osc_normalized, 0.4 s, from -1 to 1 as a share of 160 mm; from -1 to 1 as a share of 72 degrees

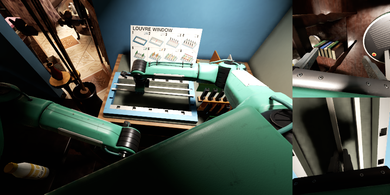R 581 -202 57, 12 -7 -99, 86 -49 14, 10. L 298 65 90, 16 46 -87, -66 -61 -44, 110. Base. Head -24 56. Camera 122 -30 713, 52 -23 -83, -40 -92 0

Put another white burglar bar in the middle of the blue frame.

[0.006, 0.013, -0.042, 0.000, 0.000, 0.000, 1.00, 0.000, 0.000, 0.000, 0.000, 0.000, 0.000, -1.00, 0.000, 0.000, 0.000, 0.000, 0.000]
